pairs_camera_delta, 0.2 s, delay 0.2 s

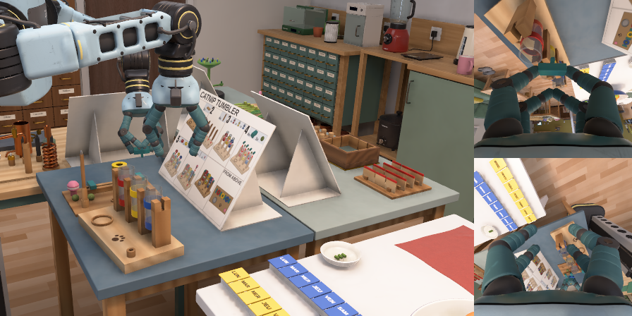R -112 -23 965, -3 93 37, -99 1 -12, 45, tips 18 -31 131, 19 30 131, -19 31 131, -19 -30 131. L -235 -28 1298, 9 99 -10, 98 -7 18, 33, tips 19 23 130, 19 -25 131, -19 -5 125, -19 5 125. Base. Camera 661, 4 -93 -36

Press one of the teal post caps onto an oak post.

R: position x=+0 y=+0 z=+0 grip=+1 thumb thumb_x=+0 thumb_y=-1 thumb_z=+1 index index_x=+0 index_y=+0 index_z=+0 middle middle_x=+0 middle_y=+0 middle_z=+0 ring ring_x=+0 ring_y=+0 ring_z=+0 | L: position x=+29 y=+40 z=-90 rotation rx=-8.2 ry=-20.8 rz=-10.1 grip=-15 thumb thumb_x=+0 thumb_y=-32 thumb_z=-16 index index_x=+0 index_y=+49 index_z=-32 middle middle_x=+0 middle_y=+26 middle_z=-20 ring ring_x=+0 ring_y=-26 ring_z=-20 | base forward=+0 left=+0 turn_left=+0.0
